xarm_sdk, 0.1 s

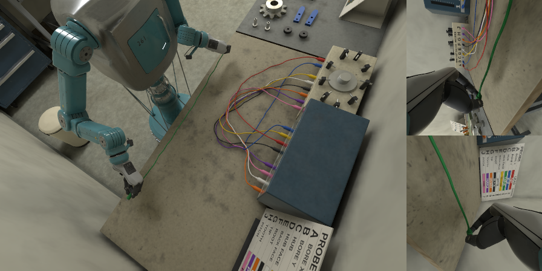R 385 -558 75, 1 -71 -71, 100 -4 5, 2, tips 14 34 125, 16 58 126, 6 44 64. L 373 205 75, 2 71 -70, -100 -1 -5, 2, tips 15 -35 124, 16 -58 126, 6 -45 64. Base. Camera 749 -440 821, -30 26 -92, 85 51 -13
right.set_servo_cartesian([385.5, -557.5, 75.1, 176.0, 44.7, 84.7])
right.set_gripper_position(19)
right.move_thumb(14.3, 33.9, 124.6)
right.move_index(15.7, 57.7, 126.1)
right.move_middle(6.3, 44.4, 63.7)
left.set_servo_cartesian([373.4, 204.9, 74.8, -176.3, 45.1, -86.7])
left.set_gripper_position(17)
left.move_thumb(14.6, -34.5, 124.4)
left.move_index(16.4, -58.3, 126.0)
left.move_middle(6.3, -44.7, 63.7)
base.move(0.0, 0.0, 0.0)

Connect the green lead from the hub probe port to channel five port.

right.set_servo_cartesian([387.4, -556.0, 75.2, 176.2, 44.8, 84.8])
right.set_gripper_position(0)
right.move_thumb(14.3, 42.9, 122.6)
right.move_index(17.0, 49.2, 123.5)
right.move_middle(6.2, 44.4, 63.5)
left.set_servo_cartesian([375.3, 206.6, 73.4, -176.6, 45.0, -86.9])
left.set_gripper_position(0)
left.move_thumb(15.9, -42.7, 122.1)
left.move_index(17.6, -49.3, 123.1)
left.move_middle(6.3, -44.7, 63.6)
base.move(25.3, 20.2, 0.0)
